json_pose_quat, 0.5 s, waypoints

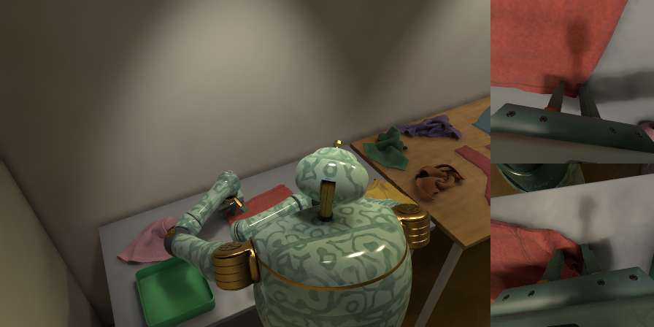R 276 169 15, -8 -3 -100, -29 96 0, 35. L 569 191 16, 17 5 -98, -29 96 0, 28. Base. Camera -474 296 1152, 75 -14 -64, -22 -97 -6
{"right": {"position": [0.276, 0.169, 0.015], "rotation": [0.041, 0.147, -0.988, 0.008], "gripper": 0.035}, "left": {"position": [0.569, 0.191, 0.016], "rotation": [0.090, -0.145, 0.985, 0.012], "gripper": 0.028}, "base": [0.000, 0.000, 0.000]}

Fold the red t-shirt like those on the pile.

{"right": {"position": [0.278, 0.161, 0.012], "rotation": [0.043, 0.147, -0.988, 0.004], "gripper": 0.019}, "left": {"position": [0.571, 0.184, 0.014], "rotation": [0.089, -0.144, 0.985, 0.016], "gripper": 0.016}}
